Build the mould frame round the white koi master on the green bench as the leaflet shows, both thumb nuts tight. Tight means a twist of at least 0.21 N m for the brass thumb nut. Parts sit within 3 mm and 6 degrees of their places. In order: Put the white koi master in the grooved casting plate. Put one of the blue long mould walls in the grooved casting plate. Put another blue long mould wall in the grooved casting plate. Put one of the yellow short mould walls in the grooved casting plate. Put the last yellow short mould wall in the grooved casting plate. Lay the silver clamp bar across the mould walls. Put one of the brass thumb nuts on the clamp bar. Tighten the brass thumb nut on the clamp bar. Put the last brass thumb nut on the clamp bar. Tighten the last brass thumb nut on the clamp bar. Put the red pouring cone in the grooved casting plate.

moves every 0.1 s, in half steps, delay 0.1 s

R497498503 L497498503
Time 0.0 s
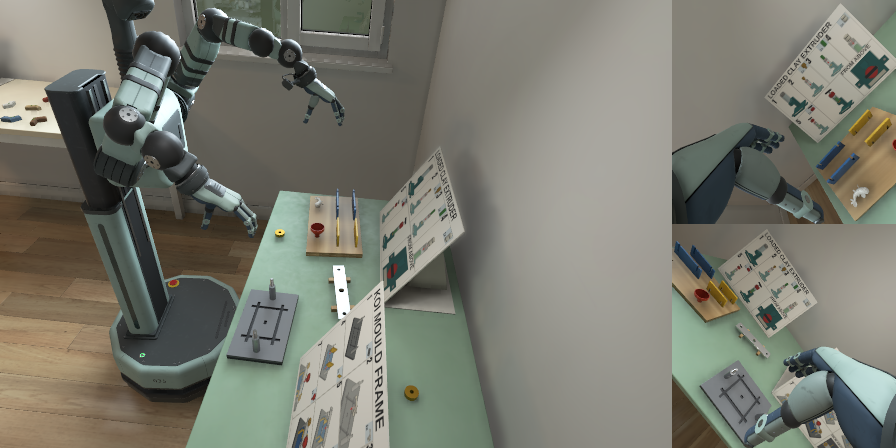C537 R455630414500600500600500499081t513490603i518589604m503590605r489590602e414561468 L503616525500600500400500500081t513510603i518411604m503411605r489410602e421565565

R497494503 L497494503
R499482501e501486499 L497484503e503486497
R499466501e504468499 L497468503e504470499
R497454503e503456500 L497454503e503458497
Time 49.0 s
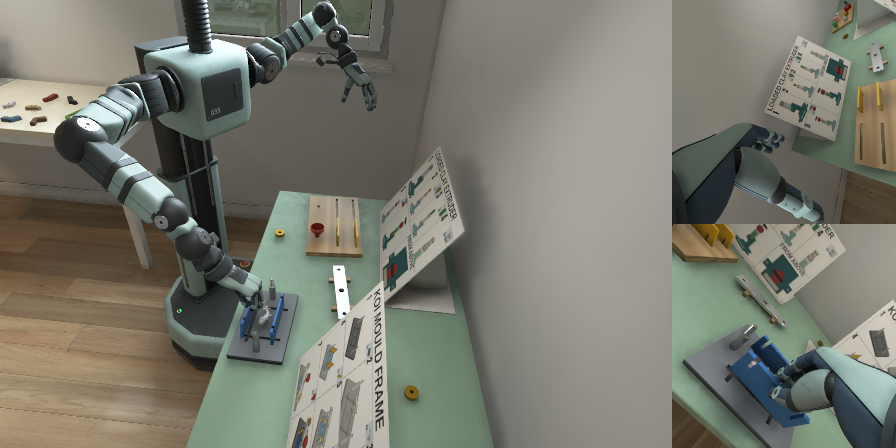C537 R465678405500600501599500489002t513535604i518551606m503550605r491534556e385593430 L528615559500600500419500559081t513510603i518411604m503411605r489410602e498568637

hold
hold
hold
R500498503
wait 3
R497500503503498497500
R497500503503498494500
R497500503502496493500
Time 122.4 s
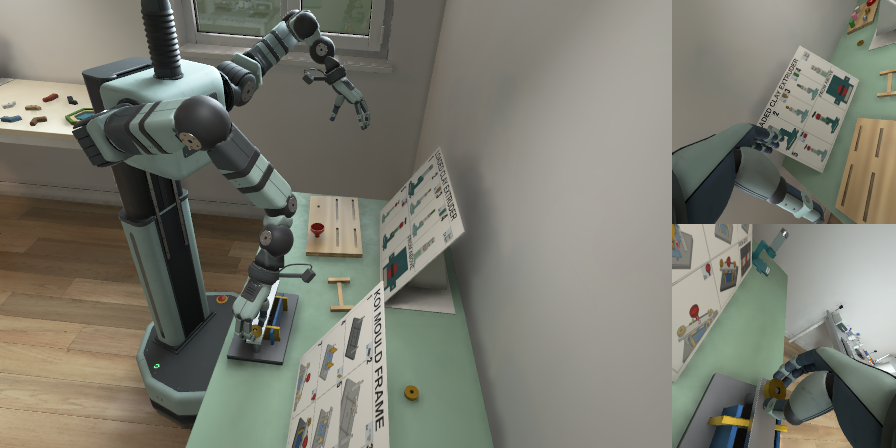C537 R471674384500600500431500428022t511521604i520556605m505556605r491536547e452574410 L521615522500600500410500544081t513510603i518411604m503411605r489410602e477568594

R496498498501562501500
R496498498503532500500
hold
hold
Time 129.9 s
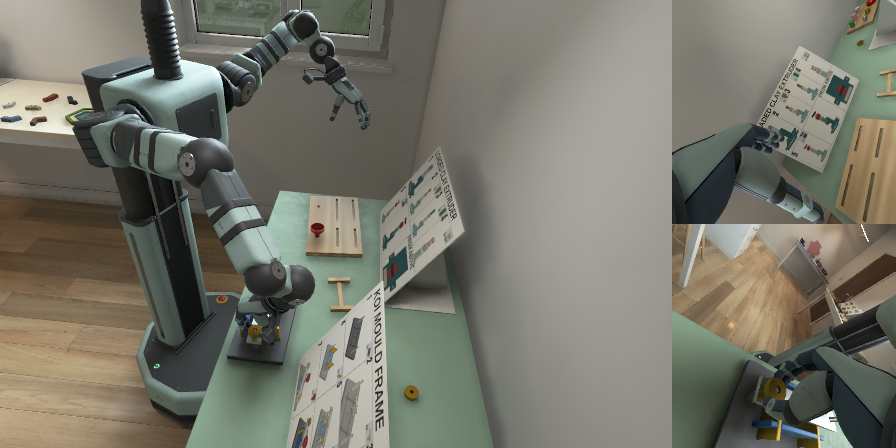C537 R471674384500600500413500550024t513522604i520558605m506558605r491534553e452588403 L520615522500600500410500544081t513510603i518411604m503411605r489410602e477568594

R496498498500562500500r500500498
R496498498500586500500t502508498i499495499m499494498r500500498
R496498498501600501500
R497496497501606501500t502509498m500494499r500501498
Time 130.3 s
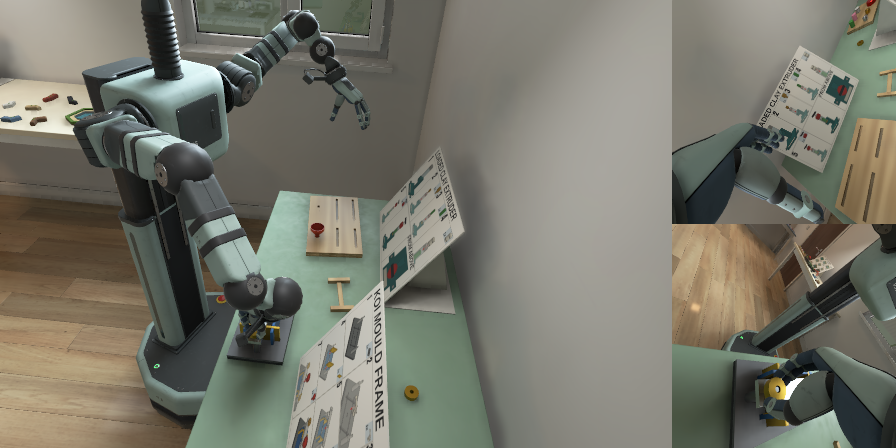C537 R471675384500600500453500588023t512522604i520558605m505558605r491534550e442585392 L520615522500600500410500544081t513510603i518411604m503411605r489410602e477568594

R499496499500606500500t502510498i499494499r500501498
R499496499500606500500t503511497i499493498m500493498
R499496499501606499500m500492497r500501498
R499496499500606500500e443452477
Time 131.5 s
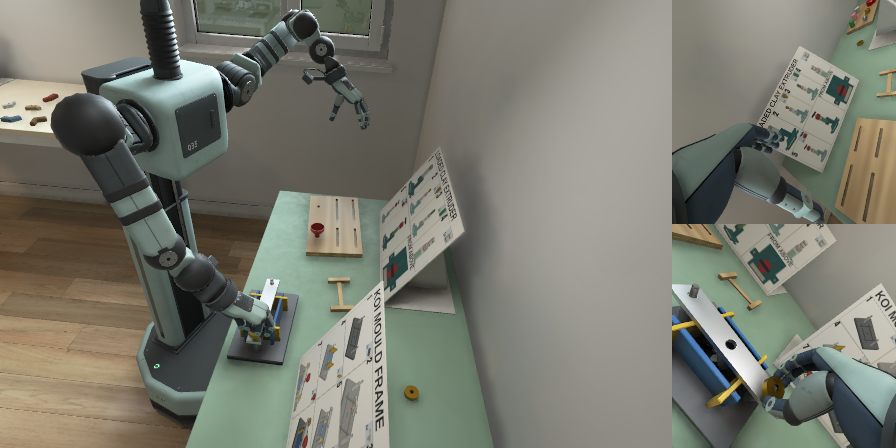C537 R471675384499600501598501480022t513522604i520557605m505556604r491536547e420562386 L520615522500600500410500544081t513510603i518411604m503411605r489410602e477568594

R500496500499588499500t500512497m500496499
R501498501500584500500
R501498499500582500500
R500498500500586500500
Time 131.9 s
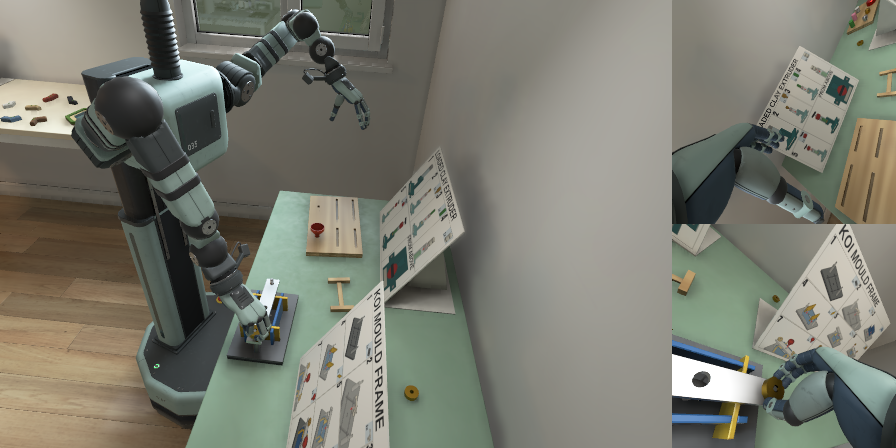C537 R471675384499600500569501427021t511521604i520556605m505555604r491536547e434560397 L520615522500600500410500544081t513510603i518411604m503411605r489410602e477568593

R500498500500590500500
R501500499500598500500t504514497i499495499m500498500
R501500499500604500500
R500500497501606501500
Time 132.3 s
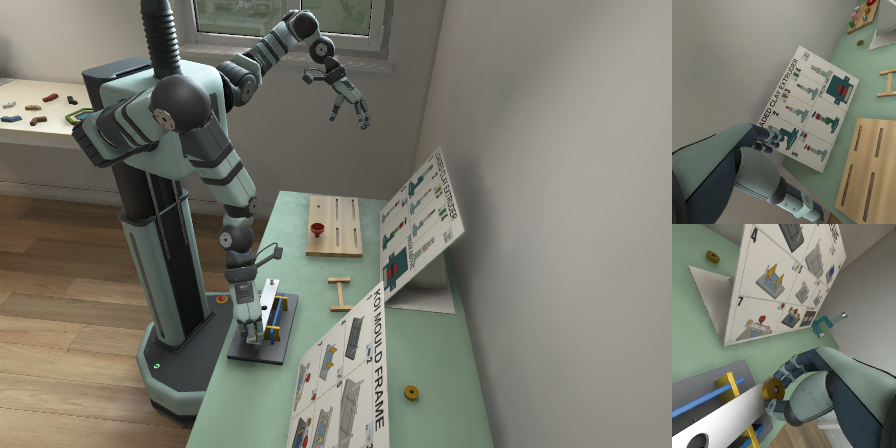C537 R471674384500600500508500400022t510521604i520556605m505555605r491536547e447564410 L520615522500600500410500544081t513510603i518411604m503411605r489410602e477568593

R500500497501606501500
R499500496501608501500
R499502496500608500500
R499500496500596500500
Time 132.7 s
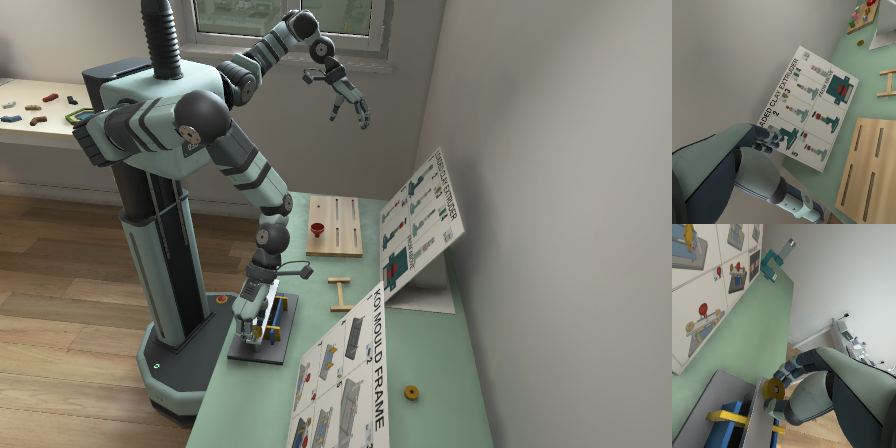C537 R471674384500600499437500422022t510521604i520556605m505556605r491536547e452573411 L520615522500600500410500544081t513510603i518411604m503411605r489410602e477568593

R497500497501574501500t506514496m500497499
R496502496503546500500
hold
R497500494
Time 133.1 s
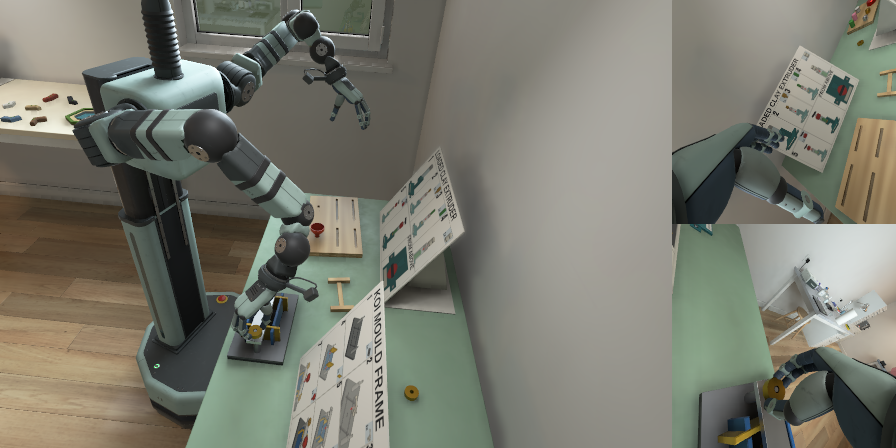C537 R471674384500600500414500450022t511522604i520556605m505556605r491536547e453578410 L521615522500600500410500544081t513510603i518411604m503411605r489410602e477568594

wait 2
Rt504508498i499497499m500498499
Rt500501500i500499500m500499500
Rt500499500i500501500m500501500
hold
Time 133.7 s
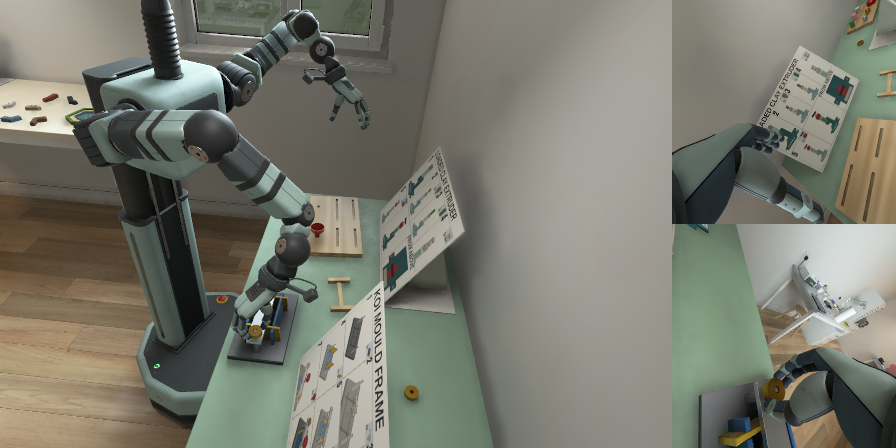C537 R471674384500600499414500450024t510520604i520557605m505556605r491536547e454578410 L520615522500600500410500544081t513510603i518411604m503411605r489410602e477568593

Rt501500500i500502500m500501500
Rt501500500m500501500
Rt502497500i500504500m500505500
Rt502496500
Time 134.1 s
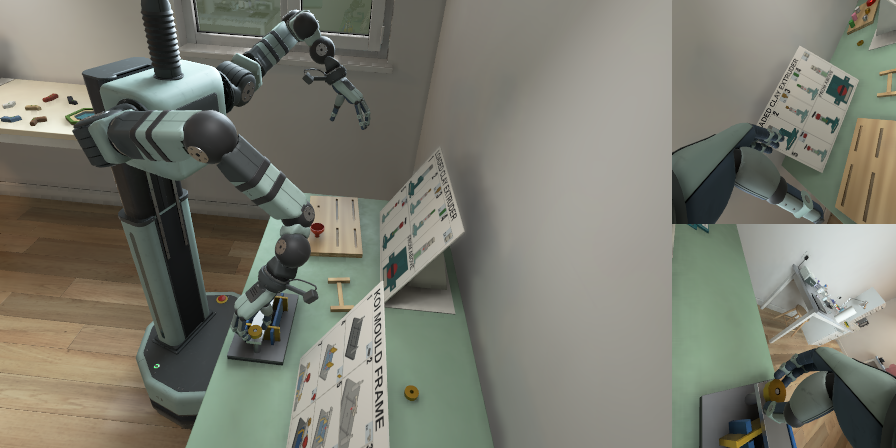C537 R471674383500600500414500450028t510518604i520559605m505559605r491536547e453578410 L521615522500600500410500544081t513510603i518411604m503411605r489410602e477568594

Rm500503500
Rt501499500m500501500r500499502
R496500501500492500500i500501500m500501500r500498505
R496500501500472500500r500498506
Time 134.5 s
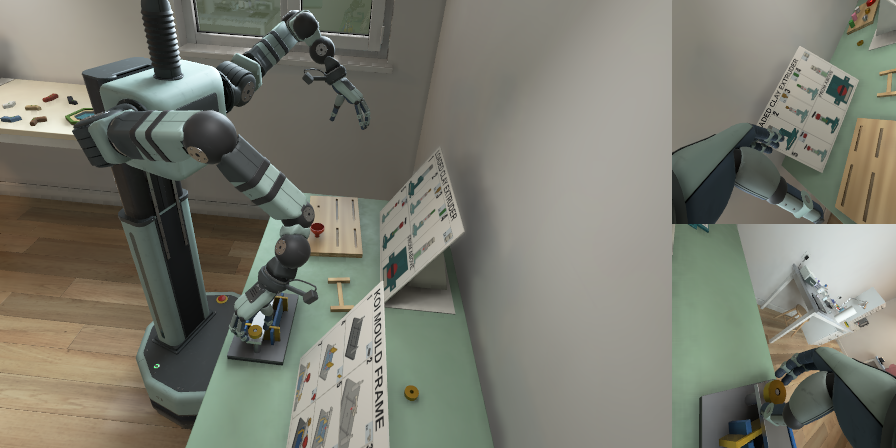C537 R471675383500600500414500448034t512515604i520561605m505562605r491535549e453578410 L520615522500600500410500544081t513510603i518411604m503411605r489410602e477568594

R499498501500444500500t501501500r500499505
R499498501500418500500r500500504
R499498501500402497500
R497498500500396497500
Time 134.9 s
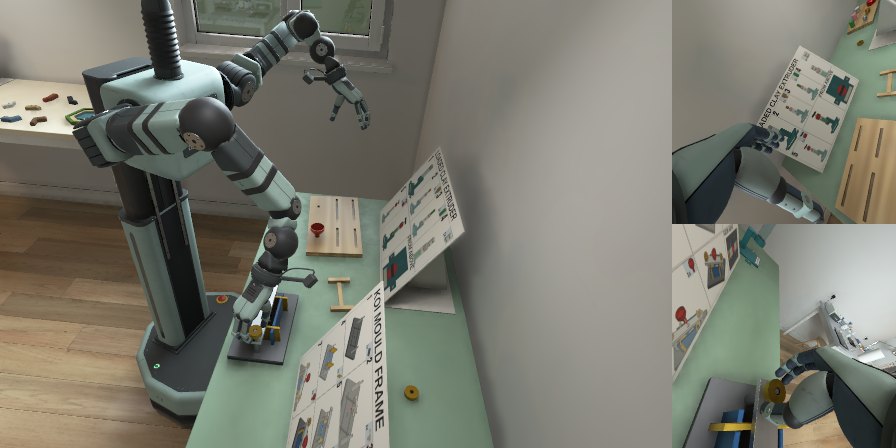C537 R471675384500600500453500412034t512516604i520562605m505563605r491534555e451570412 L521615522500600500410500544081t513510603i518411604m503411605r489410602e477568594

R497498500500396497500
R499500499499396499500m501500500e471468478
R499498499499398499500
R499498499499404499500
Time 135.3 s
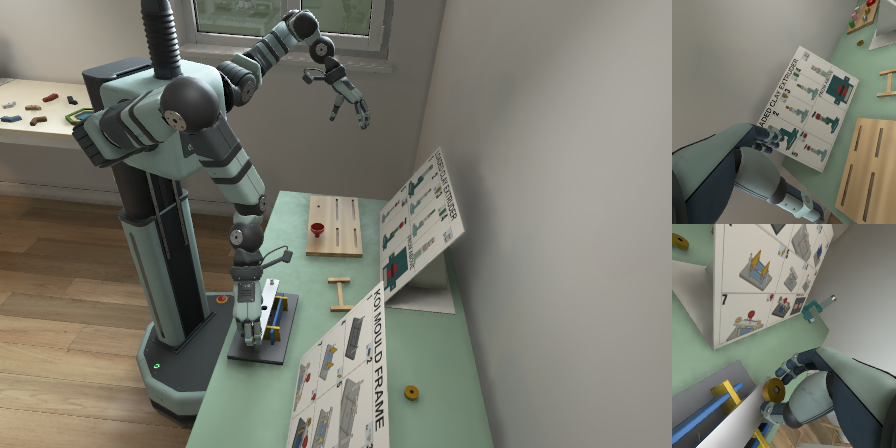C537 R471675384500600500526500403034t512516604i520562605m505563605r491534555e445563408 L520615522500600500410500544081t513510603i518411604m503411605r489410602e477568594

R499498499499408499500
R497498497499414499500e433486434
R496496496499420499500
R499496496499422499500
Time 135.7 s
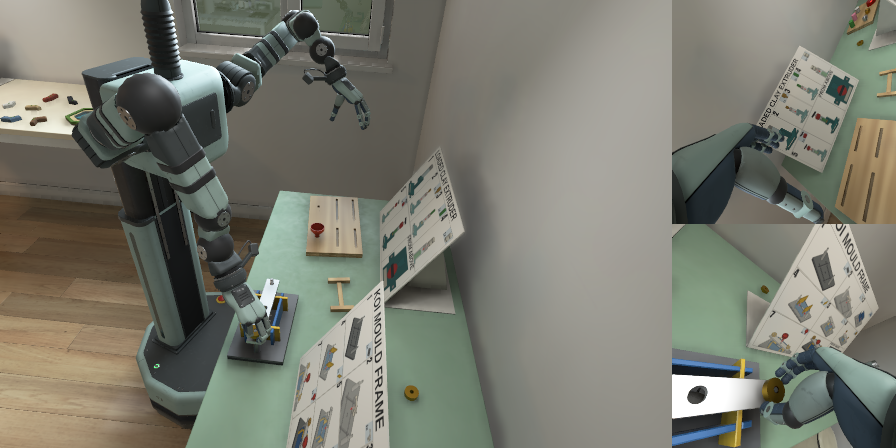C537 R471675384500600500577500437034t512516604i520562605m506563605r491534555e432560396 L520615522500600500410500544081t513510603i518411604m503411605r489410602e477568594

R500498497500416500500
R500500497500410500500
R500500497500404500500
R499498499501398499500
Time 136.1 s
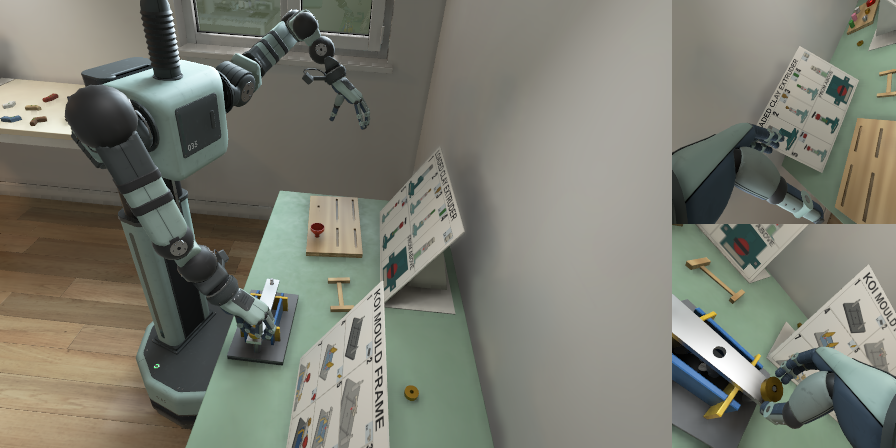C537 R471675383499600500600501494034t512516604i520562605m506563605r491534555e421562386 L520615522500600500410500544081t513510603i518411604m503411605r489410602e477568594

R497498500501394499500
R497500500499392499500
R499500501499394499500
R499500501500394500500
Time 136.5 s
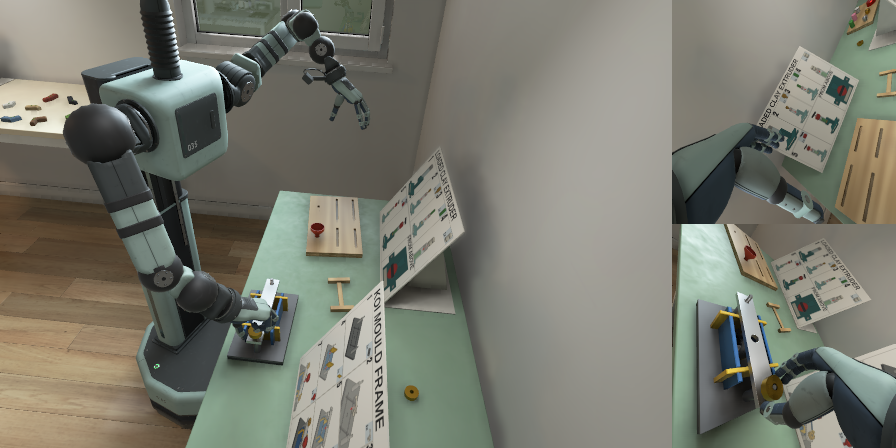C537 R471675383501600500576500565034t512516604i520562605m506563605r491534555e424569384 L520615522500600500410500544081t513510603i518411604m503411605r489410602e477568594

R497500503500394500500
R497500503500394500500
R497500503499396501500
R496500501499396501500
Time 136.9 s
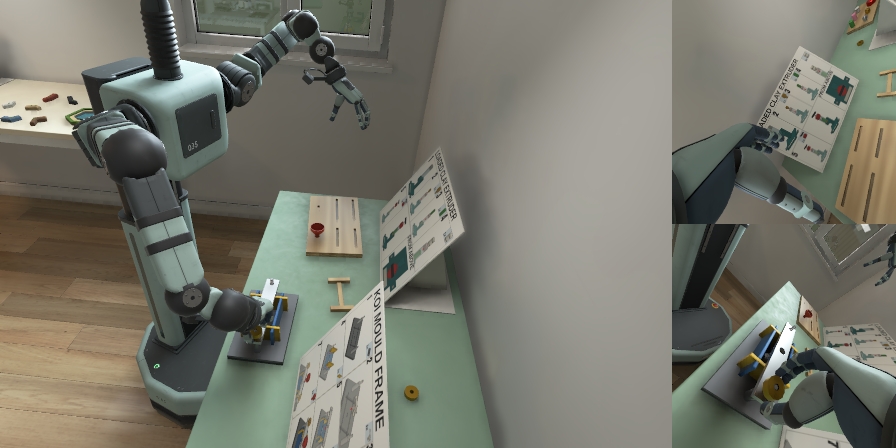C537 R471675383500600500510500600034t512516604i520562605m506563605r491534555e434579387 L520615522500600500410500544081t513510603i518411604m503411605r489410602e477568594

R497500503500396500500
R497500503500396500500
R497500503500396500500
R496500504500400500500
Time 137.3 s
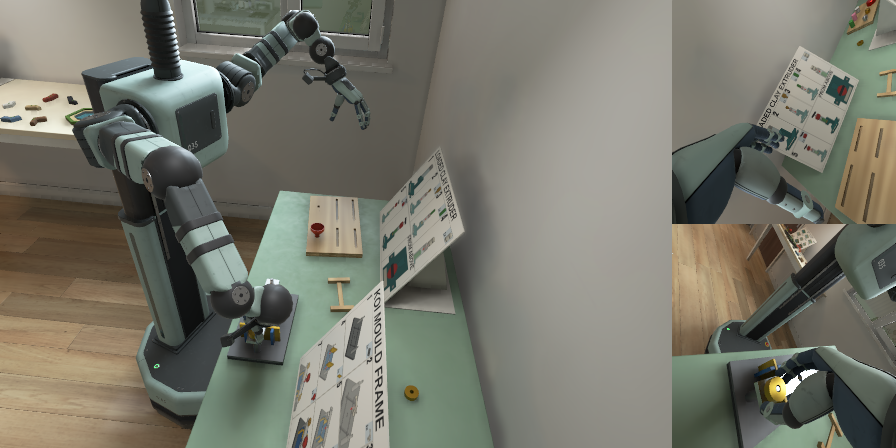C537 R471675383500600500439500579034t512516604i520562605m506563605r491534555e445587394 L520615522500600500410500544081t513510603i518411604m503411605r489410602e477568594

R496500504500420500500
R497498503499446499500
R497498500499472499500
hold
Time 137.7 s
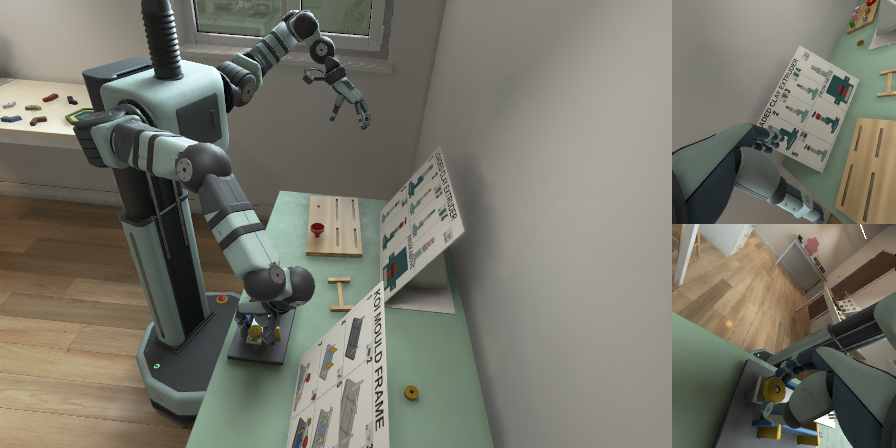C537 R472674384501600500411500546034t512516604i520562605m506563605r491534555e452589404 L521615522500600500410500544081t513510603i518411604m503411605r489410602e477568594

hold
hold
R496500501t500502500i500499500m500498500
Rt500505500i500496500m500495500
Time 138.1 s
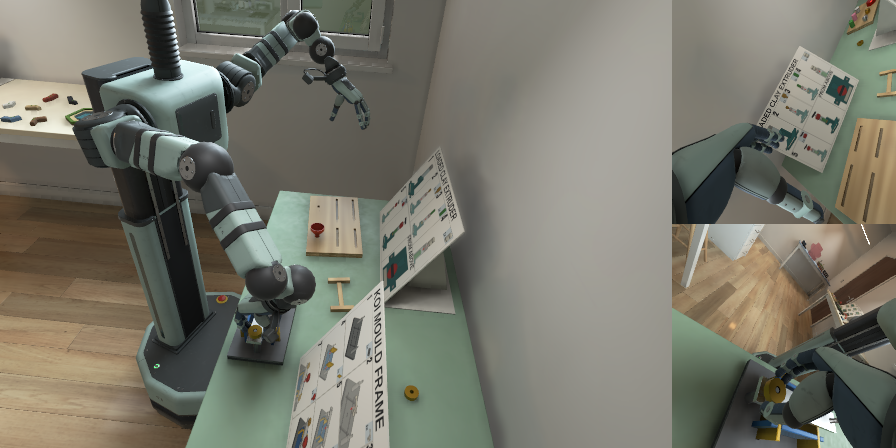C537 R471675383500600500411500546033t512516604i520562605m506562605r491534555e452589404 L520615522500600500410500544081t513510603i518411604m503411605r489410602e477568594

hold
Rt500504500i500496500m500495500
Rt500501500i500496500m500495500
Rt500499500i500496500m499500500
Ri500496500
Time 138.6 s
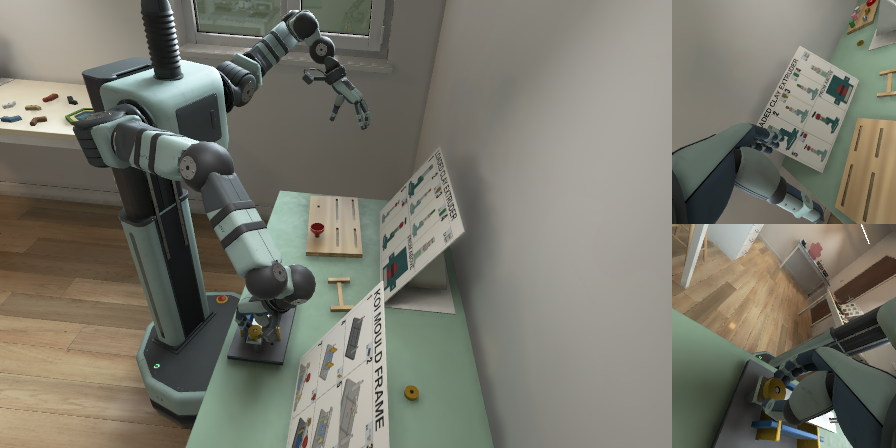C537 R471675383500600500411500546025t512519605i520556605m505558606r491534555e452589404 L520615522500600500410500544081t513510603i518411604m503411605r489410602e477568594

Rt500504499i499500500m500497499
Rt501509498i499498499m500494498r500500499
Rr500500498
R497500500500504500500t501509498i500496499
R497498500500522500500m500494498r500500498
R497498500500544500500i500496499r500500498
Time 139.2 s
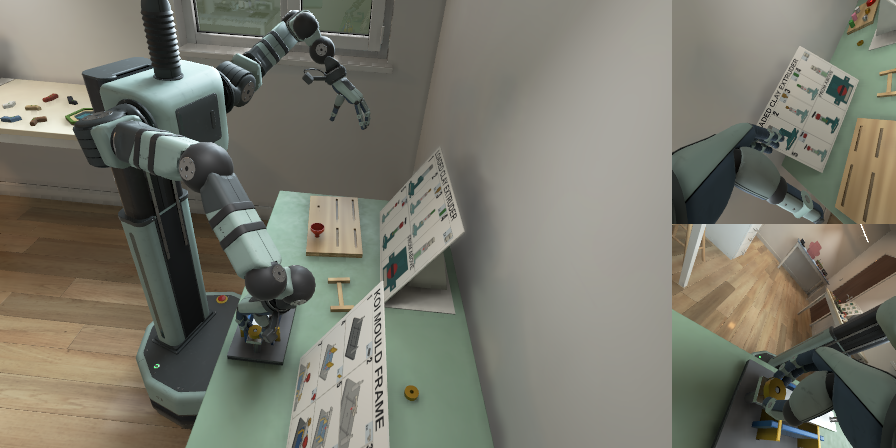C537 R471675383500600500414500551023t513521604i520556605m505557605r491534553e451589402 L520615522500600500410500544081t513510603i518411604m503411605r489410602e477568594

R496498498500572500500r500500498
R497498497500594500500r500500498
R497498497500604500500
R499498499500608500500t501510498i499495499m499492498r500501498
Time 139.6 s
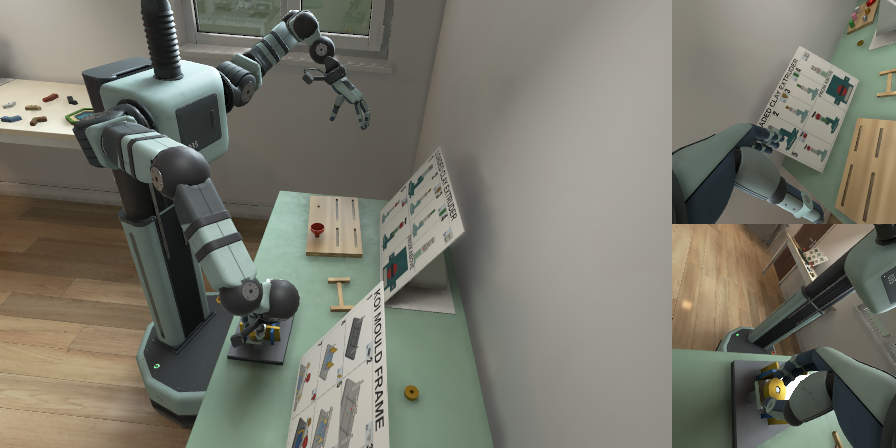C537 R471675384500600500459500591022t512522604i520556605m506557605r491534551e442586391 L520615522500600500410500544081t513510603i518411604m503411605r489410602e477568594

R499498499500610500500t501511497i499494498m499491497r500501498e443454460
R500498497501608499500t502512497i499493498r500501498
R500498497501608499500r500501498
R499496496500608500500r500501498
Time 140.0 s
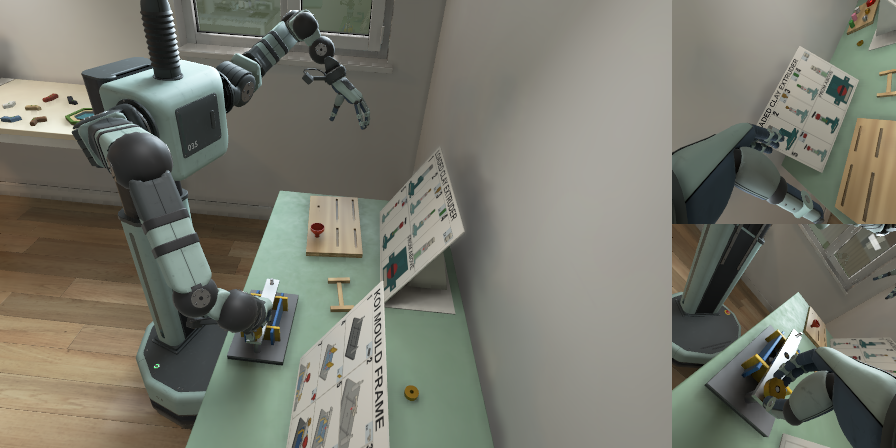C537 R471675384500600501534499594022t514522604i520557605m505557605r491535548e430576385 L520615522500600500410500544081t513510603i518411604m503411605r489410602e477568594

R499496496500608500500t500511498
R500498494500606500500
R500498494499608499500
R500496494497610500500t499512497
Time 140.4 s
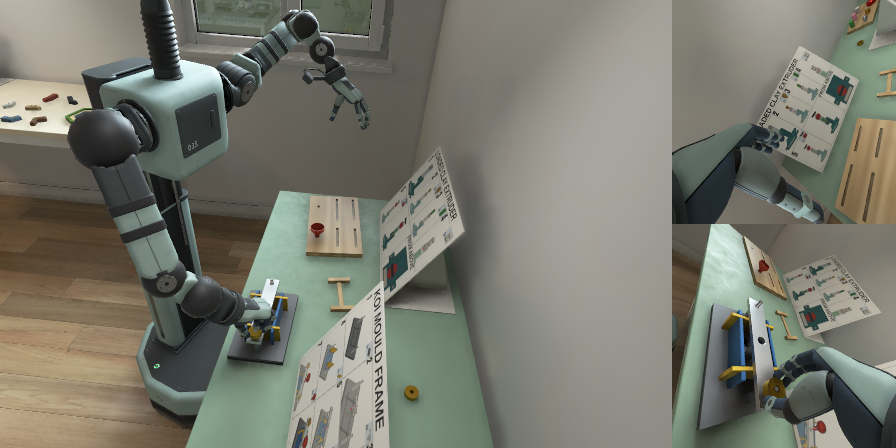C537 R471675384500600501590500543022t514522605i520556605m505556605r491536547e421567383 L520615522500600500410500544081t513510603i518411604m503411605r489410602e477568594

R499498496499608501500
R499498496500606500500
R499498496499598499500
R499498496499588499500
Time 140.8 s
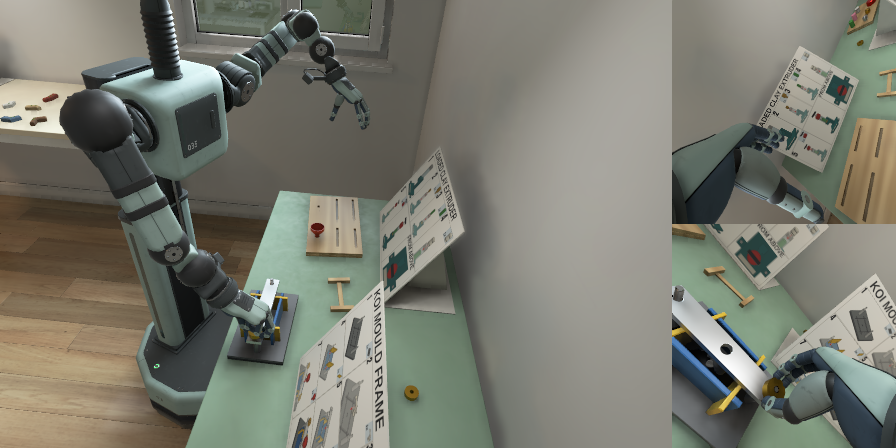C537 R471675384500600501595501470022t514521605i520556605m505556605r491536547e423562388 L520615522500600500410500544081t513510603i518411604m503411605r489410602e477568593

R499498496500582500500t498513496i499495499
R497500497500582500500
R497500497499580501500
R497500497499586501500i499496499m500494498
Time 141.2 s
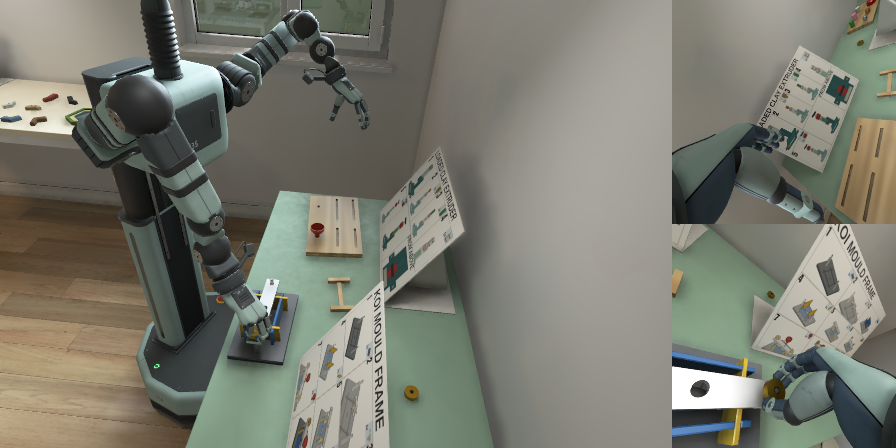C537 R471675384500600501563501423022t512521604i520555605m505556605r491536547e437560400 L521615522500600500410500544081t513510603i518411604m503411605r489410602e477568593

R497500497500596500500t499510498i499498500m500496499
R497500497500604500500m500495498
R494502497499606501500t501512497i499497499m500494498
R494502497500608503500t502514497i500496499
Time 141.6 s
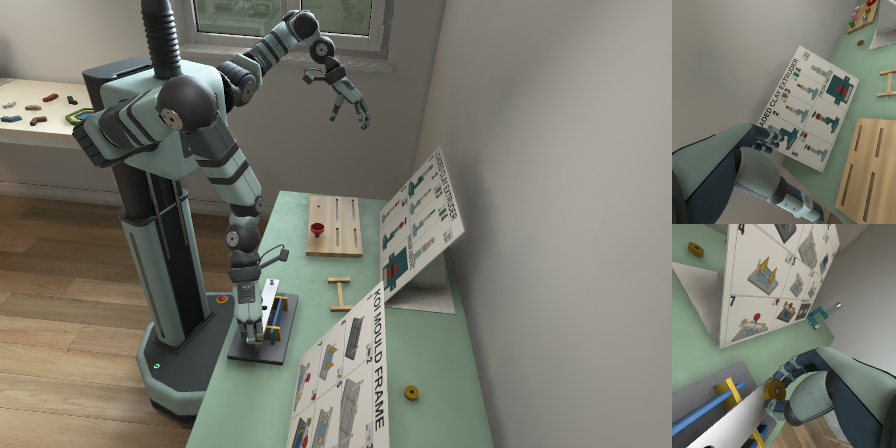C537 R471675383500600500497500400022t511521604i520555605m505556605r491536547e448565411 L521615522500600500410500544081t513510603i518411604m503411605r489410602e477568593

R494502497501608501500m500493497
R494502497500606500500
R494502497500606500500t503514496
R494502497501592501500m500493498
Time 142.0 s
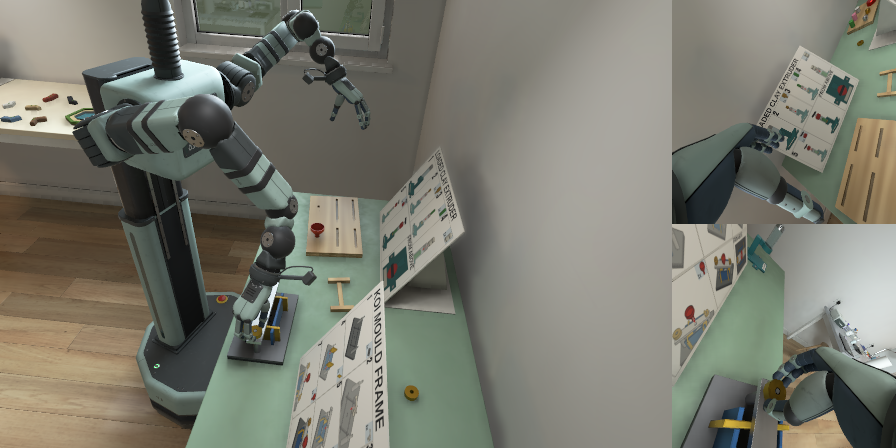C537 R471675383500600499428500431022t511521604i520554605m505556605r491536547e453574411 L520615522500600500410500544081t513510603i518411604m503411605r489410602e477568593

R496502498501568501500
R496502498500538500500
hold
R496500496501502499500
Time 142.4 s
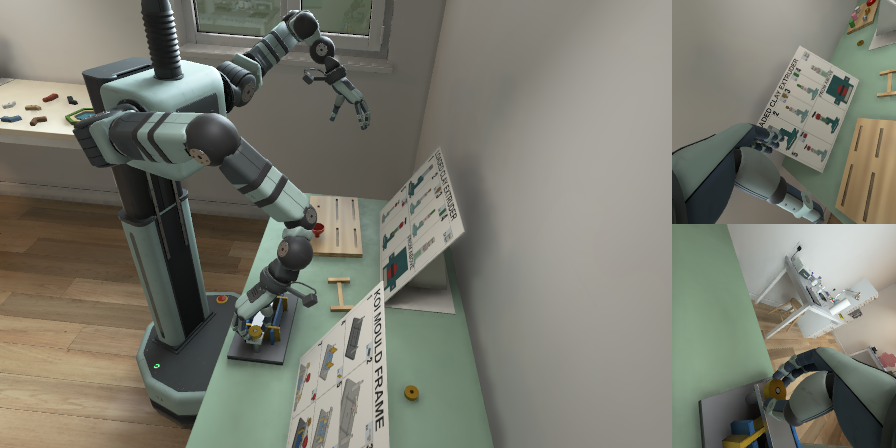C537 R471675384500600499409500458022t511521604i520555605m505556605r491536547e454580411 L520615522500600500410500544081t513510603i518411604m503411605r489410602e477568594

hold
Rt503513497i499496499
Rt501506499i499498500m500497499
Rt501500500i500501500m500500501
R497502497500500500500t500499500m500501500
Rm500501500
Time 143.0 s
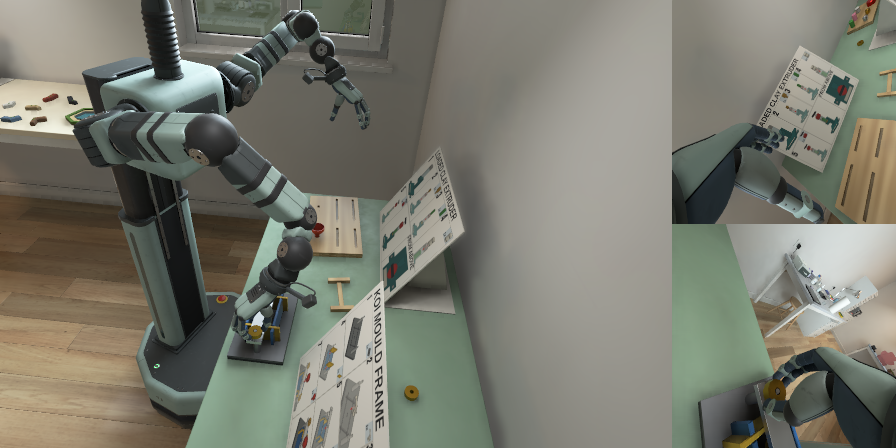C537 R471675383500600500409500458024t511519604i520555605m505557606r491536547e454580410 L520615522500600500410500544081t513510603i518411604m503411605r489410602e477568594

R497500500t500500499i500502500m500501499
Rt500499500i500502500m500502500
Rt500496500i500505500m500504500
Rt500496500m500504500
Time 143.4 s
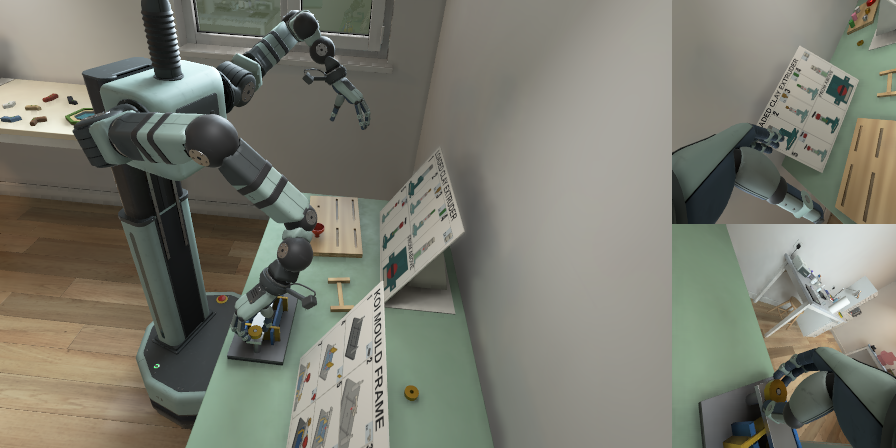C537 R471675383500600500409500458028t511518604i520558605m505559605r491536547e454580410 L521615522500600500410500544081t513510603i518411604m503411605r489410602e477568594

Rt501498500i500504500r500499501
Rm500502500r500499504
R497500500500486500500r500498505
R497500500500466500500i500501500r500498505
